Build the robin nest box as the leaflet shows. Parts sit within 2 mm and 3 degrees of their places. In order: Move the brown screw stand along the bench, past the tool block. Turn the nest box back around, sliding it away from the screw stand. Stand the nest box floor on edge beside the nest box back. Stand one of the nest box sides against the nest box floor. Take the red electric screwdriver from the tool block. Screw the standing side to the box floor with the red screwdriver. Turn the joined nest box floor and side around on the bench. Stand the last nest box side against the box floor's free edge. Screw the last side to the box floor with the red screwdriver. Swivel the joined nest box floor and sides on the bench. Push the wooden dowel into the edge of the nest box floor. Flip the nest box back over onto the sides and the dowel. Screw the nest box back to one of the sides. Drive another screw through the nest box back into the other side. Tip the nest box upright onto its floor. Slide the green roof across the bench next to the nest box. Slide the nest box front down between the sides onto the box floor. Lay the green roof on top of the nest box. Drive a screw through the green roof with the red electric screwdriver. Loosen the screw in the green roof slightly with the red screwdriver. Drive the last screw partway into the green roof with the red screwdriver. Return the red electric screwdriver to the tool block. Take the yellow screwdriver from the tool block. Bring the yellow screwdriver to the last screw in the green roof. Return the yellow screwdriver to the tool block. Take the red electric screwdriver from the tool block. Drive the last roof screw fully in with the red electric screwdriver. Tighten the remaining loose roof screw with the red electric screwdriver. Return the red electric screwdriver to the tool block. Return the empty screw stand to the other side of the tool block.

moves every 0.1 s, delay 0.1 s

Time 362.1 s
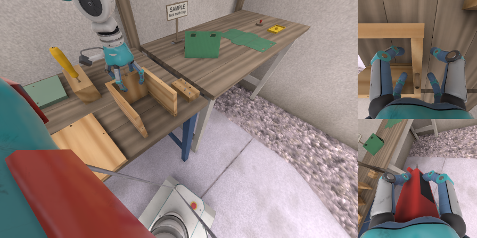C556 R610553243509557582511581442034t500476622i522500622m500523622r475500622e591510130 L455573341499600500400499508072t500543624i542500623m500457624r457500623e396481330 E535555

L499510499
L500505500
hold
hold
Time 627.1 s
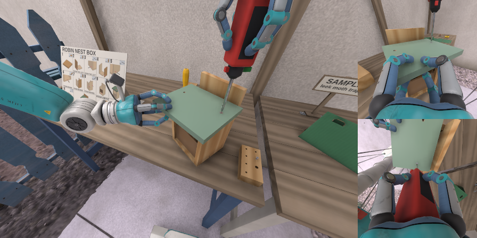C542 R528512308498600500600502505034t500476622i522500622m500523622r474500622e594462276 L493551315599501514511430430017t500518622i519500622m500487623r487500622e390499297 E512542

R500500499 Li454499445r543499441
R500501497501501500500 Li454499445r543499441
R499501497 Li454499445r543499441
R500500498 Li454499445r543499441
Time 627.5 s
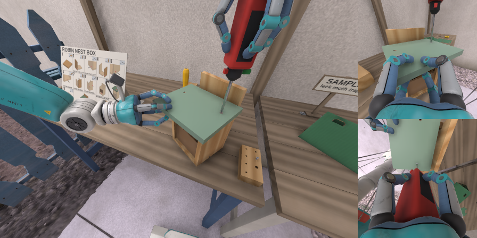C542 R528513308498600501600502500034t500476622i522500622m500523622r474500622e595462276 L493551315599501514511430430017t500518622i519500622m500487623r487500622e390499297 E512542

R500501499 Li454499445r543499441
R500501499 Li454499445r543499441
R500498499 Li454499445r543499441
Li454499445r543499441
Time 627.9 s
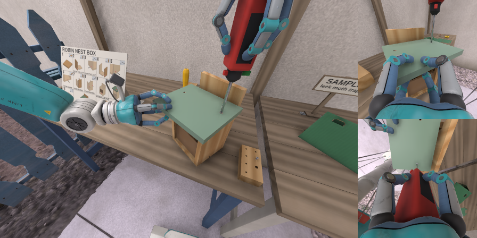C542 R528514308498600500600502500034t500476622i522500622m500523622r474500622e595462276 L493551315599501514511430430017t500518622i519500622m500487623r487500622e390499297 E512542

Li454499445r543499441
Li454499445r543499441
Li454499445r543499441
Li454499445r543499441
Li454499445r543499441
R499501499500500500500 Li454499445r543499441
R499504499 Li454499445r543499441
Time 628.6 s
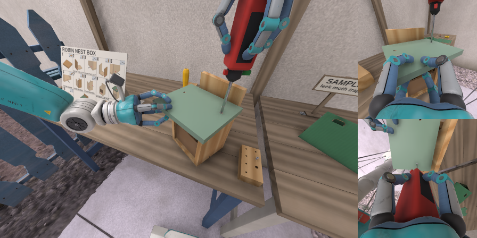C542 R528514308498600500600502499034t500476622i522500622m500523622r474500622e595462276 L493551315599501514511430430017t500518622i519500622m500487623r487500622e390499297 E512542

R499507499 Li454499445r543499441
R500508499 Li454499445r543499441
R500508499 Li454499445r543499441
Li454499445r543499441
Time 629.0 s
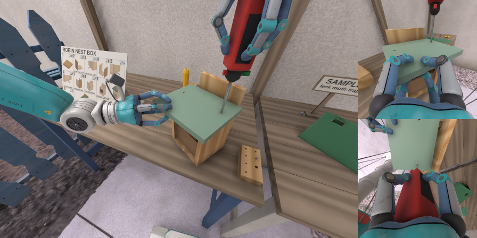C542 R528514309498600500600502498034t500476622i522500622m500523622r474500622e594462277 L493551315599501514511430430017t500518622i519500622m500487623r487500622e390499297 E512542

Li454499445r543499441
Li454499445r543499441
Li454499445r543499441
R500510499 Li454499445r543499441
Li454499445r543499441
Li454499445r543499441
Li454499445r543499441
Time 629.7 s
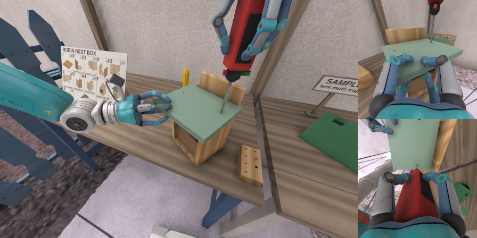C542 R528514309498600500600502498034t500476622i522500622m500523622r474500622e594463277 L493551316599501514511430430017t500518622i519500622m500487623r487500622e390499297 E512542

Li454499445r543499441
Lt500466473i454499445r543499441
R500511499 Li454499445r543499441
Li454499445r543499441
L500498500i454499445r543499441
Li454499445r543499441
Li454499445r543499441
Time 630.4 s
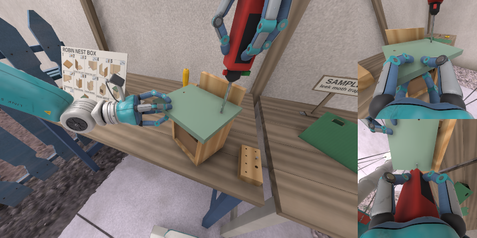C542 R528514309498600500600502497034t500476622i522500622m500523622r474500622e594463277 L493551316599501514511430430017t500518622i519500622m500487623r487500622e390499297 E512542

Li454499445r543499441
Li454499445r543499441
Li454499445r543499441
Li454499445r543499441
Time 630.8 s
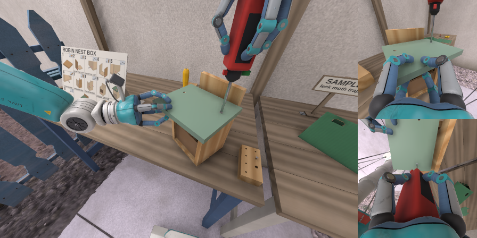C542 R528514309498600500600502498034t500476622i522500622m500523622r474500622e594463277 L493551316599501514511430430017t500518622i519500622m500487623r487500622e390499297 E512542

Li454499445r543499441
Li454499445r543499441
R500512499 Li454499445r543499441
Li454499445r543499441
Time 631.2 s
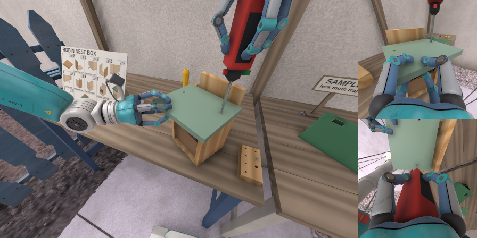C542 R528514309498600500600502498034t500476622i522500622m500523622r474500622e594462277 L493551316599501514511430430017t500518622i519500622m500487623r487500622e390499297 E512542

Li454499445r543499441
Li454499445r543499441
Li454499445r543499441
Li454499445r543499441
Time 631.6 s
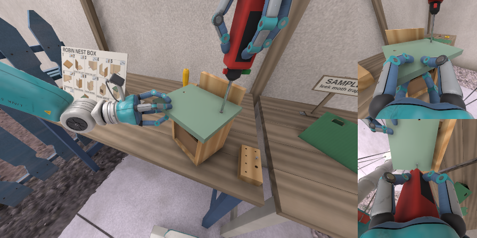C542 R528513309498600500600502498034t500476622i522500622m500523622r474500622e594462277 L493551316599501514511430430017t500518622i519500622m500487623r487500622e390499297 E512542

R500513499 Li454499445r543499441
R500511499 Li454499445r543499441
R500507499 Li454499445r543499441
R500503499 Li454499445r543499441
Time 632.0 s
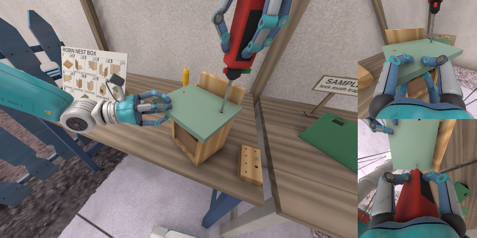C542 R528513309498600500600502498034t500476622i522500622m500523622r474500622e594462277 L493551316599501514511430430017t500518622i519500622m500487623r487500622e390499297 E512542

R500499499 Li454499445r543499441
R500496499 Li454499445r543499441
R500492499 Li454499445r543499441
R500491498 Li454499445r543499441
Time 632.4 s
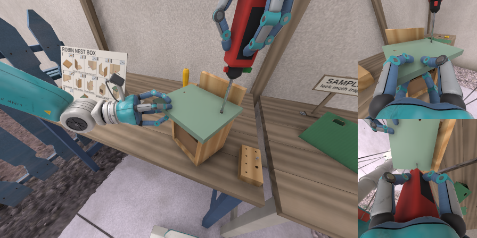C542 R528512308498600500600502499035t500476622i522500622m500523622r474500622e594461276 L493551315599501514511429430017t500518622i519500622m500487623r487500622e390498297 E512542

Li454499445r543499441
R499496498 Li454499445r543499441
R499497499 Li454499445r543499441
Li454499445r543499441
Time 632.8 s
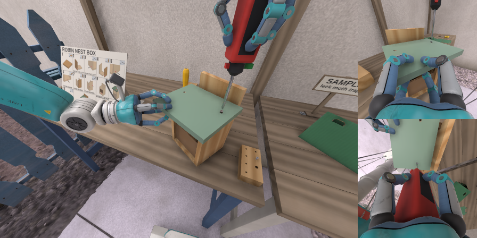C542 R528510308498600500600502499035t500476622i522500622m500523622r474500622e594460276 L493551315599501514511430430017t500518622i519500622m500487623r487500622e390498297 E512542

Li454499445r543499441
R500497499500499500500 Li454499445r543499441
R500496499500497500500 Li454499445r543499441
R500494498500494500500 Li454499445r543499441
R500492498500490500500 L500498499i454499445r543499441
